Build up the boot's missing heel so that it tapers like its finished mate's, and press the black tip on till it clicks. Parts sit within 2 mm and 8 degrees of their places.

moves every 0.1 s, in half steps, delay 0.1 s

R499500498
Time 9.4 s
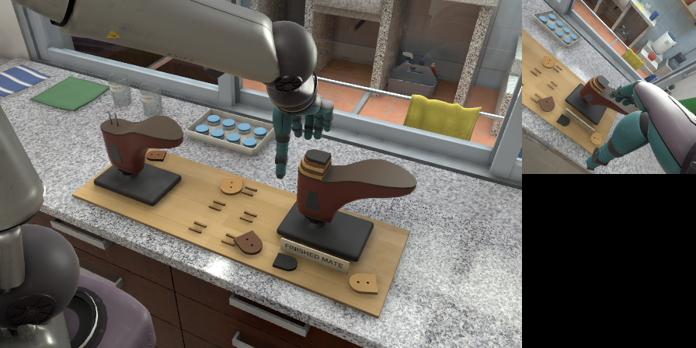C538 R515604402500600500534500594096t515488623i521606624m504606625r487607622l472604602e439514338

Rm500498500
Ri498500500m500481499r500489501l500498501
Ri496500500m500456485r500458494l502476507
Ri495500500m502446462r502437467l506446496
Rm502461457r503452448l507440467
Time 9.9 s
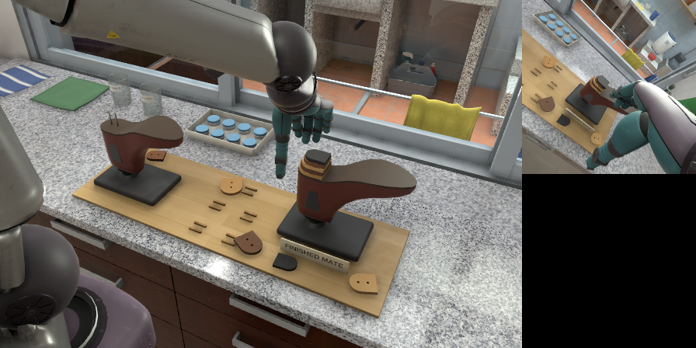C538 R514604402500600500534500594085t515488623i518605624m504570616r487574619l473587608e439514338

Ri498500500m502484471l505464455
Rl501491467
Rm500499494l500501486
Rm500500495r500500498l500501496
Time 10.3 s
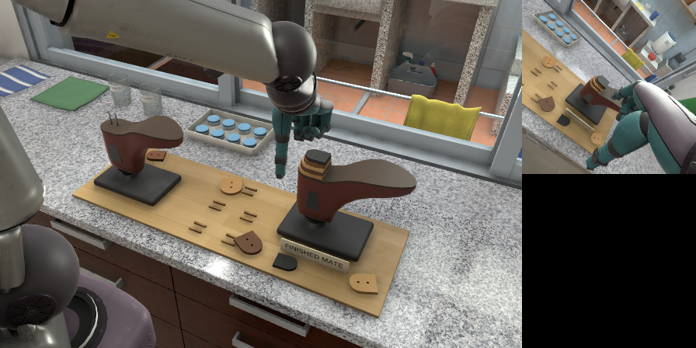C538 R514604402500600500534500594071t515488623i515605624m506543578r490540570l479538563e439514338

Rr500500496l500501497 B501503500
B502511500
B504523500
R494498502 B507535501
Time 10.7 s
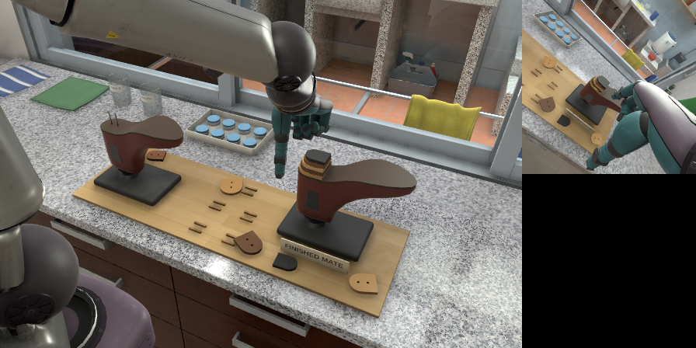C538 R512604404500600500534500594072t515488623i515606624m506543574r490540567l478539560e435514340

B509545501
B510553501
B511559501
B513563501
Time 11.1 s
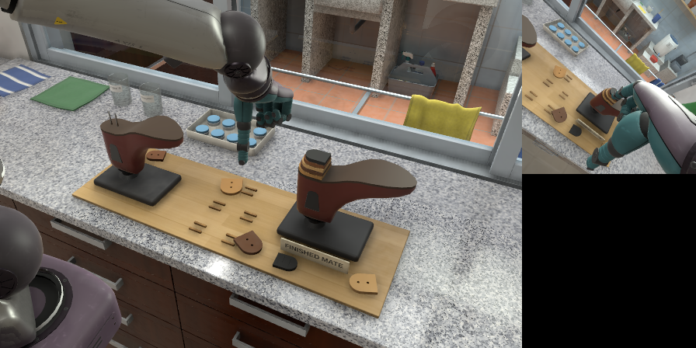C538 R494604414500600500534500594072t515488623i515606624m506543574r490540567l478539560e416514351

B513565501
B513565501
B512564501
B512560501
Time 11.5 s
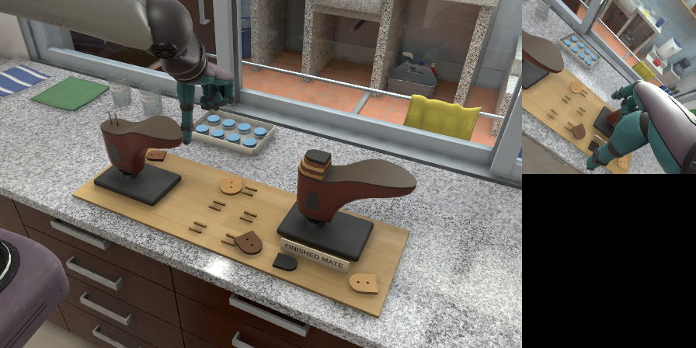C538 R470604429500600500534500594072t515488623i515606624m506543574r490540567l478539560e392514366

B510553501
B509545501
B507535501
B505525500
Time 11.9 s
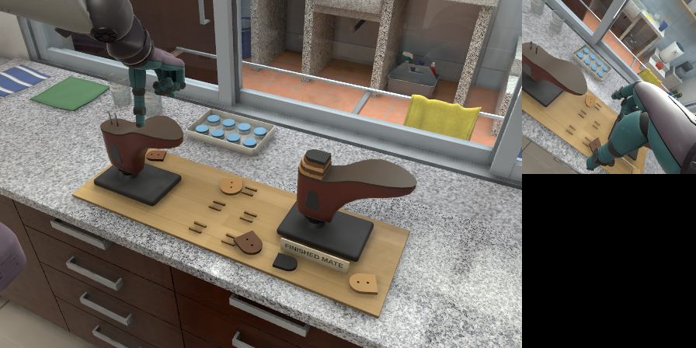C538 R450604441500600500533500594072t515488623i515606624m506543574r490540567l478539560e374514376

B502513500
hold
hold
hold
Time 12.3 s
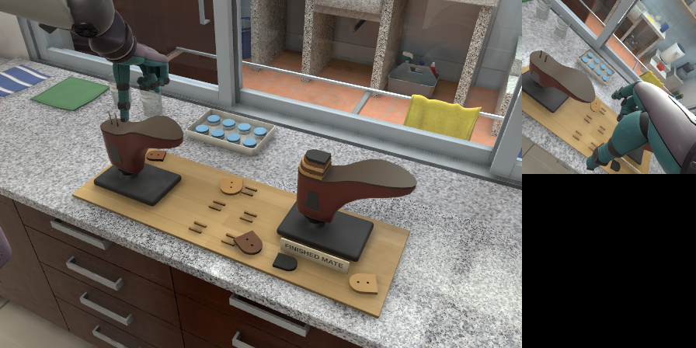C538 R447604443500600500533500594072t515488623i515606624m506543574r490540567l478539560e371514378

hold
hold
hold
hold
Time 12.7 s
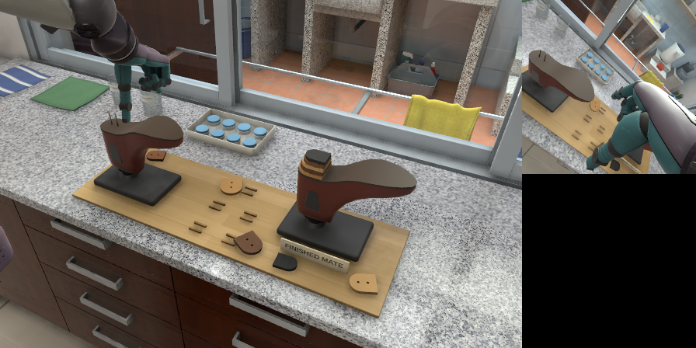C538 R446604443500600500533500594072t515488623i515606624m506543574r490540567l478539560e371514378

hold
R499502498
R499514498e500514500
R499530498e500532500
R499548498e501548502
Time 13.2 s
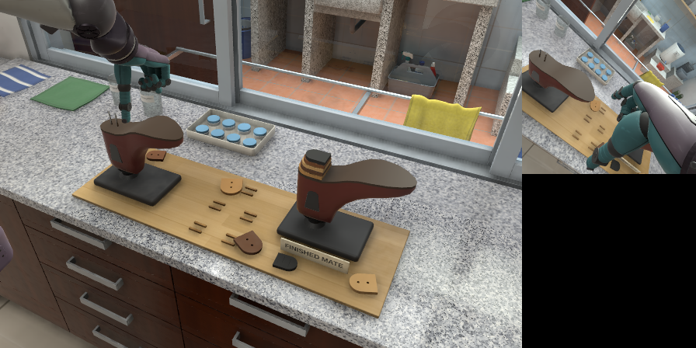C538 R446605443500600500533500594072t515488623i515606624m506543574r490540567l478539560e371516378

R501562497e504554502
R499562498e504554502
R501560497e504552502
R501552497e502550499
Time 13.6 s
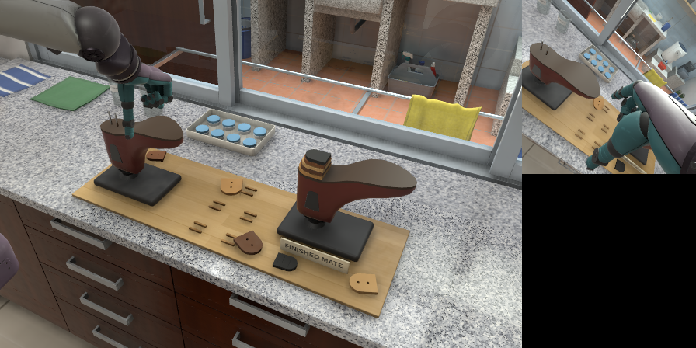C538 R446617443500600500533500594072t515488623i515606624m506543574r490540567l478539560e372525378

R501548497e500550500
R501546497e499550498
R500548500e500550500
R500548500e500550500
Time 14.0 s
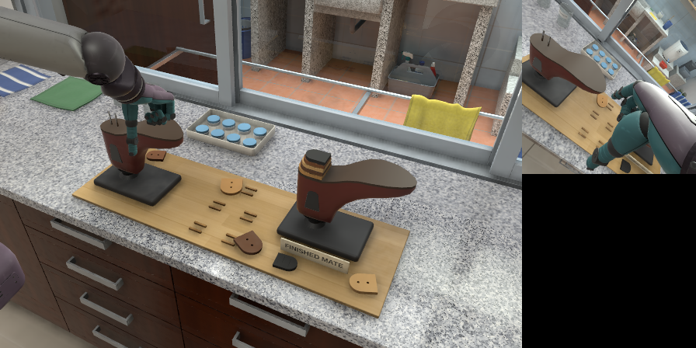C538 R447625443500600500533500594072t515488623i515606624m506543574r490540567l478539560e372534378

R500540500e496550498
R499524498e493538497
hold
hold
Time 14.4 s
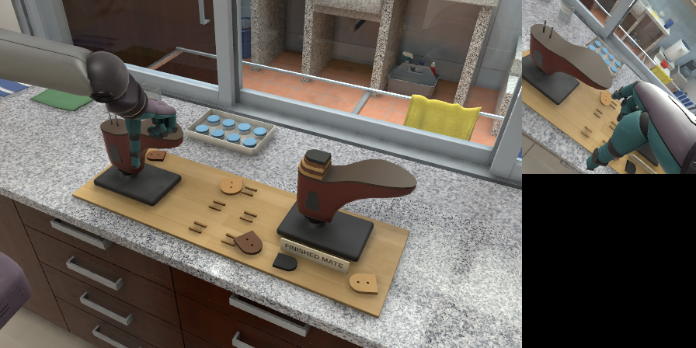C538 R446630443500600500533500594072t515488623i515606624m506543574r490540567l478539560e371540378

hold
hold
R513502513t500509502i500491502
R529504527500498500500t500512502i500489502
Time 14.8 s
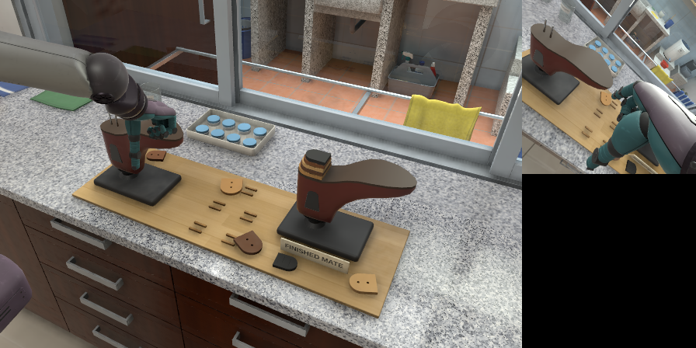C538 R447630443500600500533500594068t515490624i515603625m506543574r490540567l478539560e372540378

R553510543501492502500t500507501i500493501
R572520552499488503500t500503500i500496500
R595538554500480504500t500502500i500497500
R609556554501476506500t500503500
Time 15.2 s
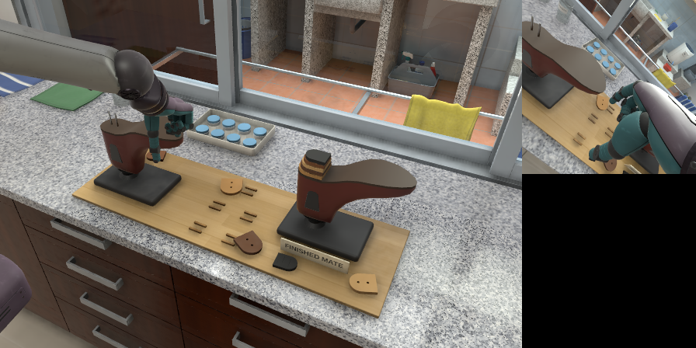C538 R458633452498600499527501596054t515499625i515593626m506543574r490540567l478539560e385543386

R613576557501472506500
R605592562501472506500t500508501i500492501m500500499r500500499l501500499
R587604571501472506500t500501500i500499500m500500501l501500500
R567610581503470508500t500510500i500490500m500500499r500501498l500500499
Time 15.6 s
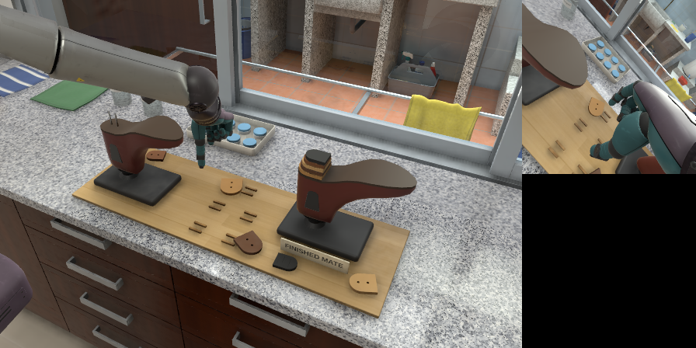C538 R476648463494600499511502599046t515504625i515588626m506543574r490540566l479539559e411555398

R546612589504472507500t500497499i500504499m500500501r500501500l500500501
R529608592503474505500t500507500i500493500m500500499r500500499l500500499
R515598588504480502500t500494499i500506499m500500501r500500501l500500501
R505582577503488501500
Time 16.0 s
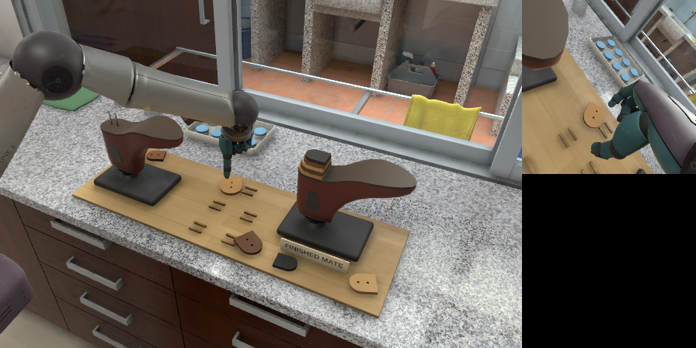C538 R483669480490599499493501600045t515505625i515588626m506543574r490540566l479539559e428574409

R500562561503494501500
R497544544t500498500
R497524525
R497510511
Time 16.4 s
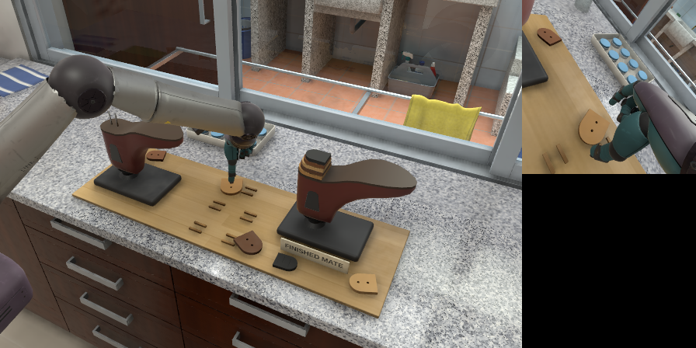C538 R483676487489599499492500600050t515502624i515591625m506543575r490541566l479539560e432583414

hold
hold
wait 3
R496496498
hold
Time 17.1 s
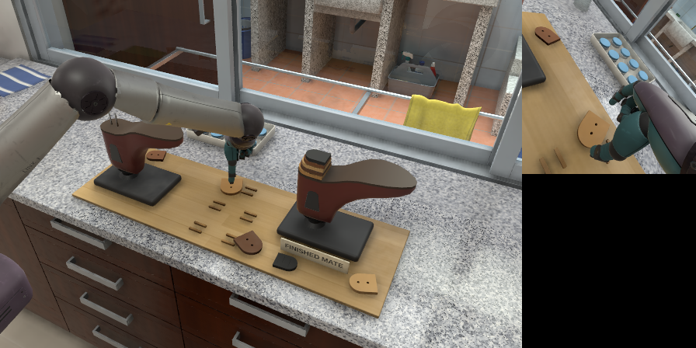C538 R483677487490599500492500600050t515502624i515591625m506543575r490541566l479539560e432583414

hold
hold
R498514497
R500532496
R500552496
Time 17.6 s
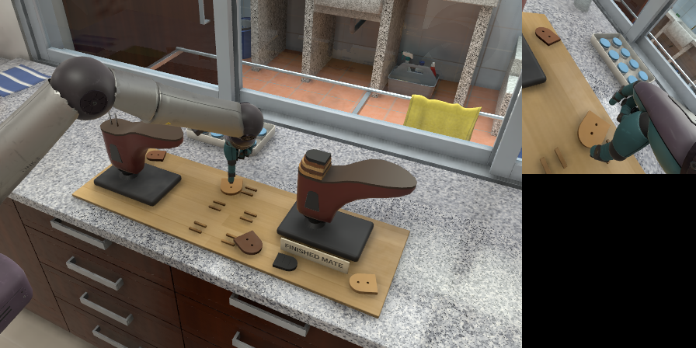C538 R483677487490599500492500600050t515502624i515591625m506543575r490541566l479539560e432584414

R500558496502502499500
R496554498
R496542498
R496524498500500500500
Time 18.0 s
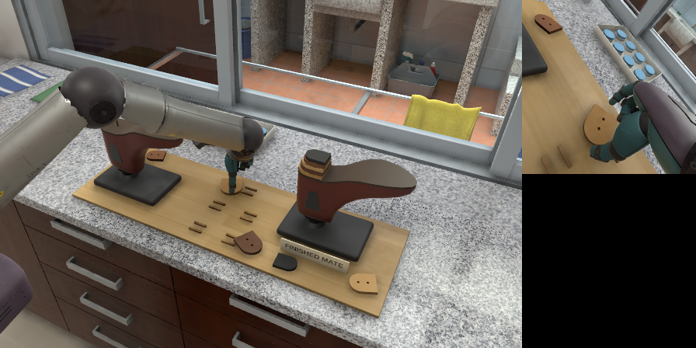C538 R483688487490599500493499600050t515502624i515591625m506543575r490541566l479539560e435589415

hold
hold
hold
R497500499t500504500i500494500
hold
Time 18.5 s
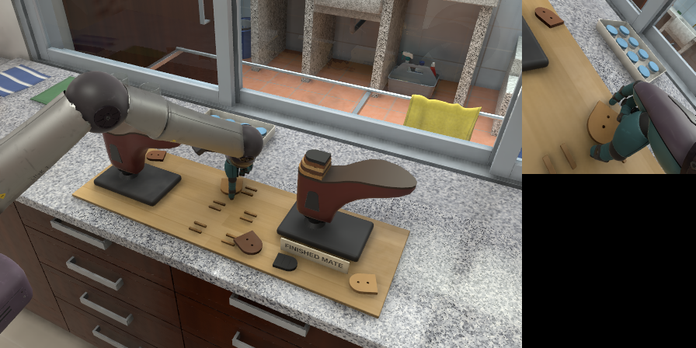C538 R483689487490599500493499600048t515503624i515588625m506543575r490541566l479539560e436589415

Rt500505500i500494500
R498500501t500505500i500494500
Rt500505500i500494500
Rt500505500i500494500
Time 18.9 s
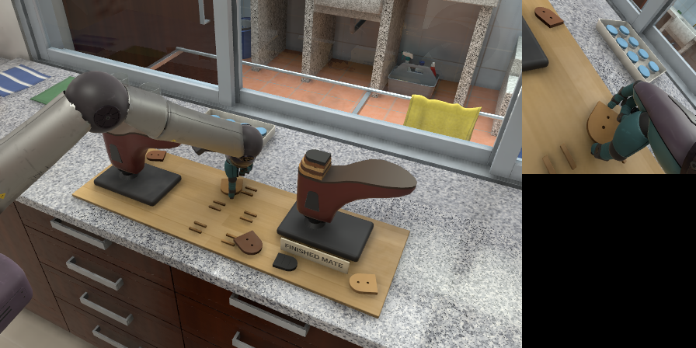C538 R483689487490599500493500600042t515505624i515582625m506543575r490541566l479539560e435590415

Rt500502500i500499500
Rt500505500i500496500m500500498r500500498l500500498
Rm500500497r500500497
Rt500506500m500500497l501500497
Rt500506500i500496500m500500497r500500497
Rm500500497l500500498
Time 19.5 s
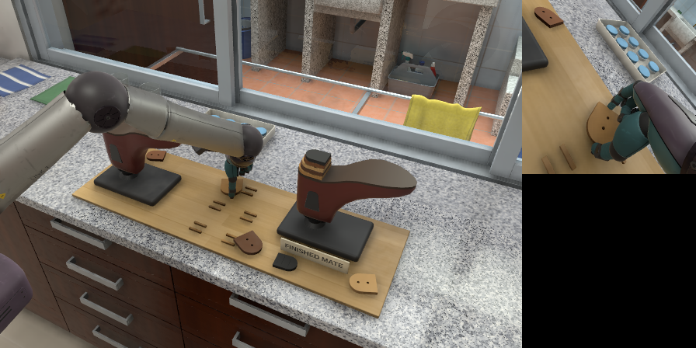C538 R483689487490599500493500600041t515506624i515581625m506544571r490540563l479539557e435590415

R497490499m500500497r500501498l500501498
R495472503
R491444513
R485420526
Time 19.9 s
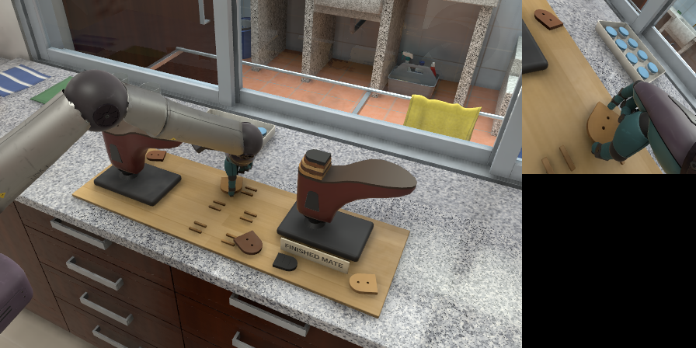C538 R482686488489599500493499600041t515506624i515581625m506544568r490541561l479540555e434587415

R475400539500512500500
R464388548499530498500
R456384551498550497500
R451390547497562495500
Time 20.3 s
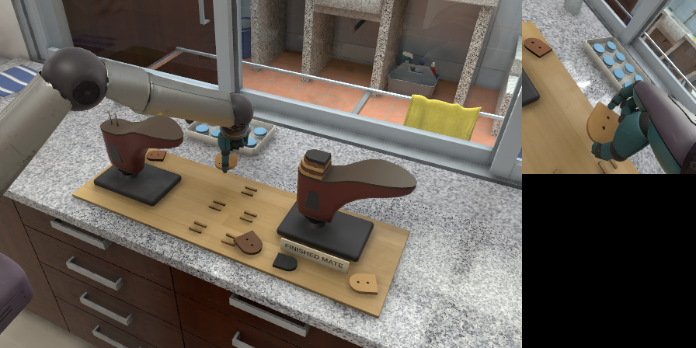C538 R477666497491600501512500599041t515506624i515581625m506544568r490541561l479540555e424576417

R447400540497570495500e374416532
R446408534497572495500
R441410530500574496500
R436412526500574496500
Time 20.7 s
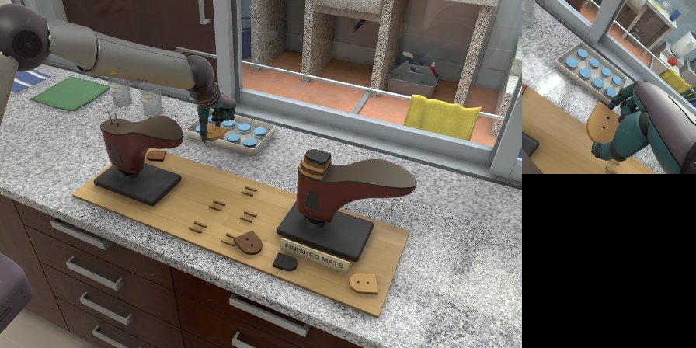C538 R469652502493600502547501588041t515506624i515581625m506544568r490541561l479540555e402562422

R430414520500574496500
R424418514500574496500
R418424509501574497500
R413430500501576497500
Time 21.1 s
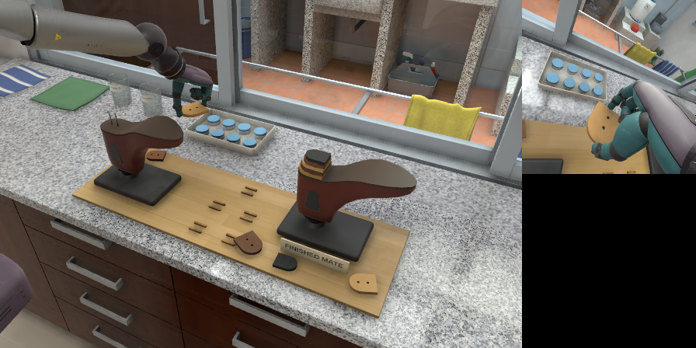C538 R454637506497600506583500555041t515506624i515581625m506544568r490541561l479540555e376558427

R408440492501576497500e346526530
R404448482501576497500
R400456475501574497500
R399466466502574499500
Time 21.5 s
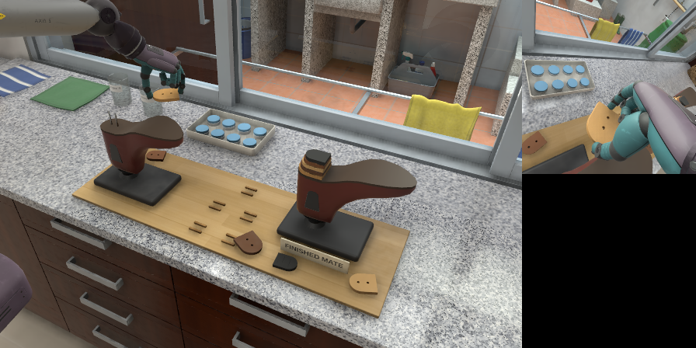C538 R440629504500600508598498519041t515506624i515581625m506543568r490541561l479540555e351562430

R397478460503574501500
R396490454503574501500
R397500451501566502500
R400508449500550500500
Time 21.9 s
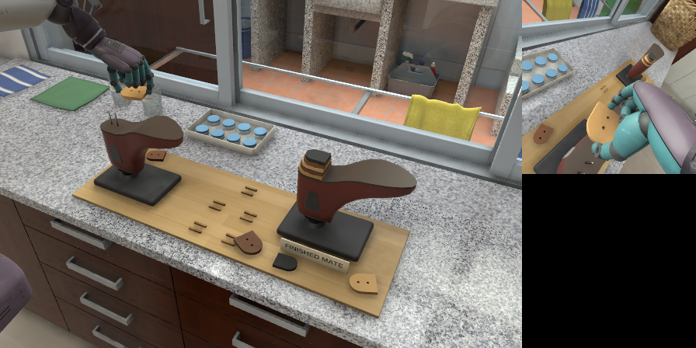C538 R420626496504599510596499473041t515506624i515581625m506543568r490541561l479540555e334568429

R414512452498532501500
R431514458
R455512469
R478508483
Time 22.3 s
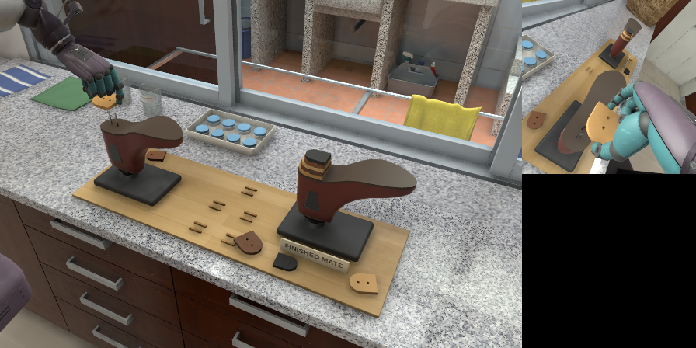C538 R410628490505599510593499464041t515506624i515581625m506543568r490541561l479540555e324569424

hold
hold
R501500497
hold
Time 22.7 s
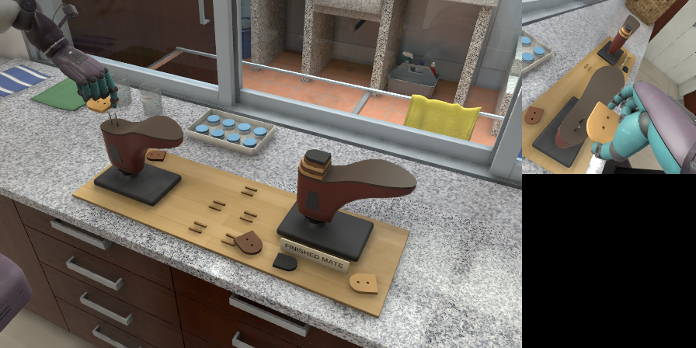C538 R409629490505599509593499464041t515506624i515581625m506543568r490541561l479540555e324569424

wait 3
R502500496
hold
hold
R506502510
R511508521
R514516534499498498500
R512524535
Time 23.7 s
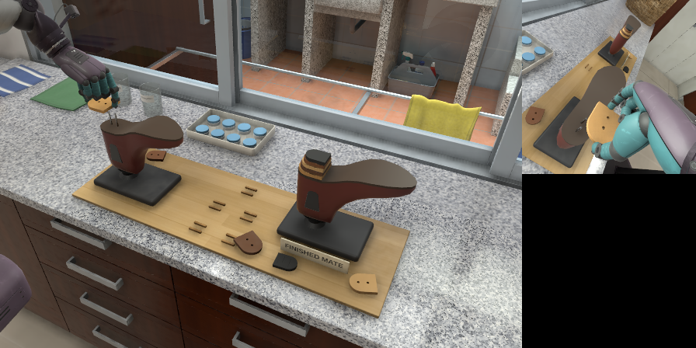C538 R410630493505599509593499464041t515506624i515581625m506543568r490541561l479540555e325571427

R510528527
R507530515
R503524505
R502520499
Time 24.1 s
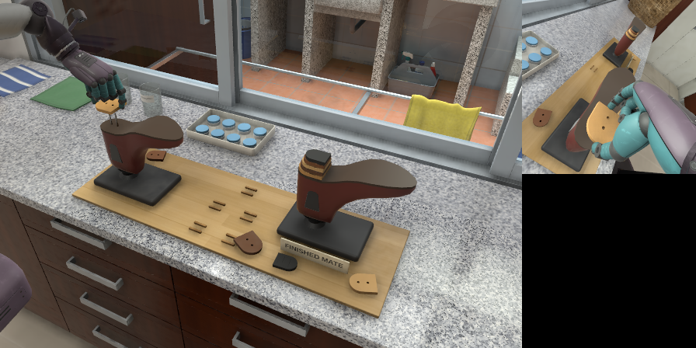C538 R411635497505600508593498464041t515506624i515581625m506543568r490541561l479540555e326574431

R502514496e495512508
R502514496
R502512496
R501514497
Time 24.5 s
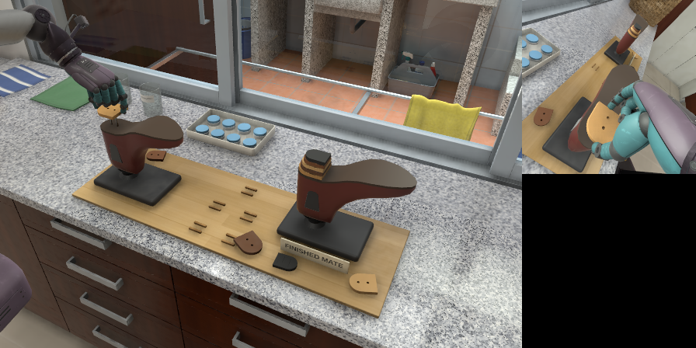C538 R411638497505599508593498464041t515506624i515581625m506543568r490541561l479540555e325576432

R501518497
R501524497
R501528497
R502530496
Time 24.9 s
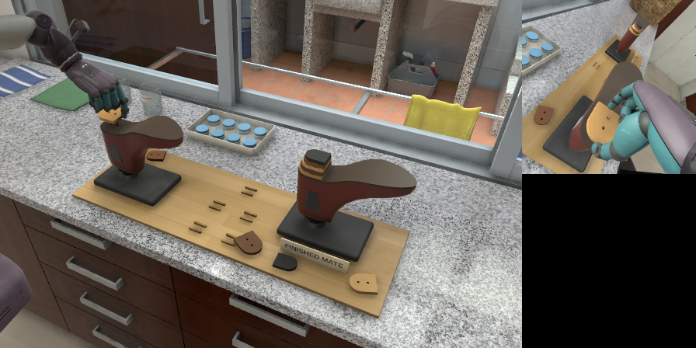C538 R411641497505599509593498464041t515506624i515581625m506543568r490541561l479540555e325577433

R502528496
R503522498
R502514499
R501506497
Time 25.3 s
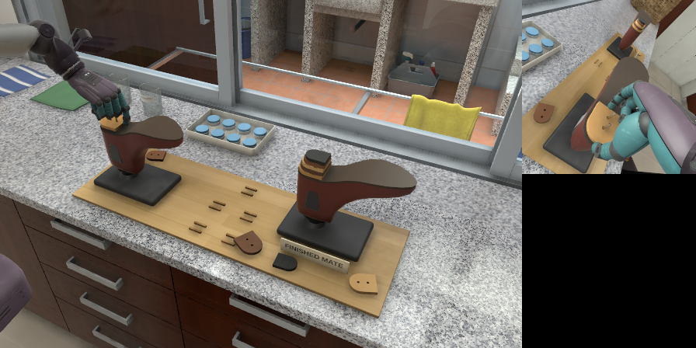C538 R411646497505599508593498464041t515506624i515581625m506543568r490541561l479540555e324579434

hold
hold
Rt500503500i501498500
R501498497t499500500i499500500
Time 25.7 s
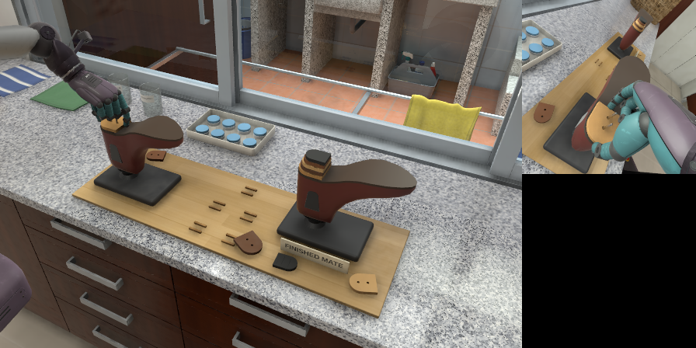C538 R411646497506599508593498464041t515506624i515581625m506543568r490541561l479540555e324579434

Rt500498500i500502500
R502494496t500496500i500504500
R504480495t500492500i500512500m500500502r500500501l500500501
R507460493t500495500i500512500m500500504r500500502l500500502
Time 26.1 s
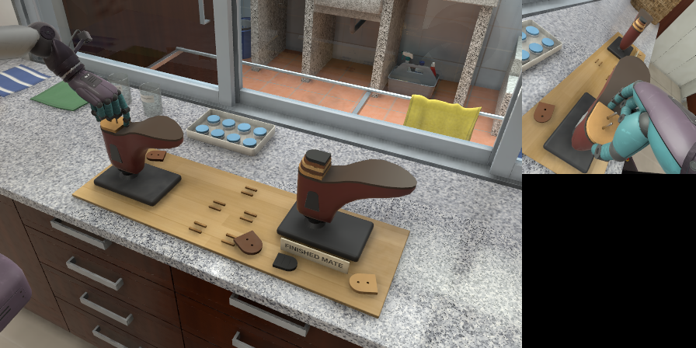C538 R411646497506599508593498464046t515503624i515584625m506543568r491541561l479540555e324578433

R517434485500498500500t501500500i500506500m500500504
R531416474500494500500m500500503r499500502l500500502
R555412452497476499500i500499500m500500502r499500502
R577422435496458498500r500500502
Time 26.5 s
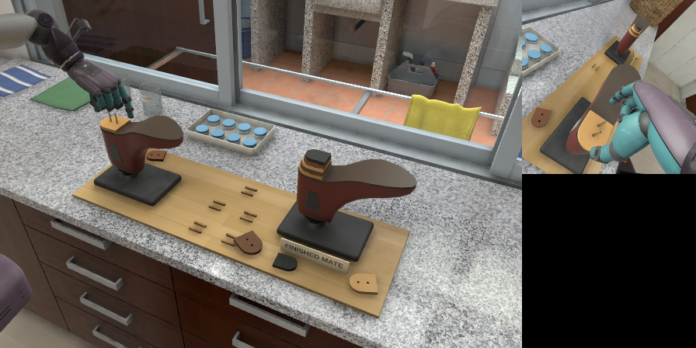C538 R415633493505600508595498469052t515501624i515593626m506543573r490541564l478540558e327571429

R588446426495440496500m500500501l500499501
R588468426495432496500r500499501
R583490429495426496500r500499501
R583502432495426496500l501499501
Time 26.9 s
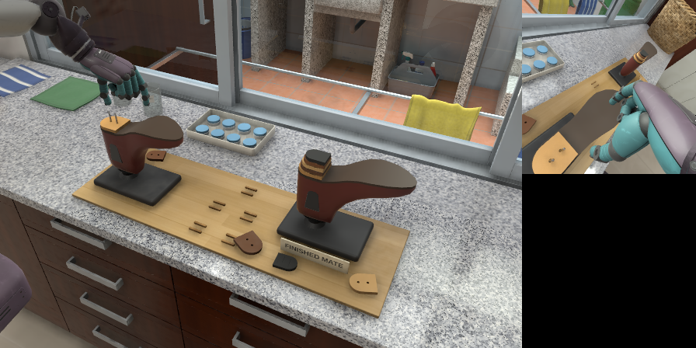C538 R429626483504600507600496500052t515501624i515593626m506543574r490541565l478540559e338555414

R583512432495424496500
R581516433495426496500e623440409
R573518440496432498500e609458425
R565518445498438497500e590476448
